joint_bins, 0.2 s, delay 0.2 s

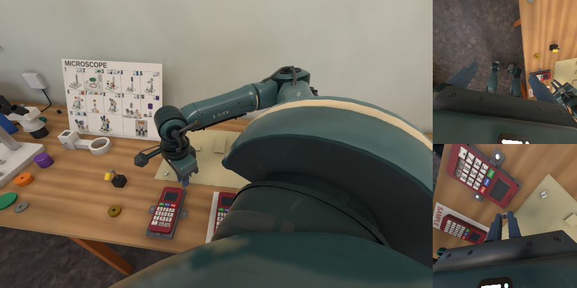R joints 64 73 -77 131 -104 86 -15, 328 -279 846, 0 -1 -100, 96 -29 1, 14. L joints 121 24 -98 83 -63 98 -122, 471 96 1119, 0 0 -100, 0 -100 0, 110. Torso joints 353. Base. Head -57 43. Camera 74 -69 1286, 40 -61 -68, -84 -55 0

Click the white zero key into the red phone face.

130 99 122 128 123 136 104 20 128 128 128 128 128 128 128 255 128 128 128 128 128 128
